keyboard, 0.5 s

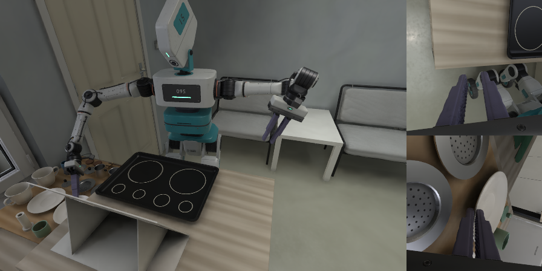R -643 750 717, 26 58 -77, 19 -81 -55, 4. L 253 433 705, -33 94 6, -93 -34 16, 24. Base. Camera 1438, -1 50 86, 100 3 0

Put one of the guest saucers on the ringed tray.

R> d1 r88 x4
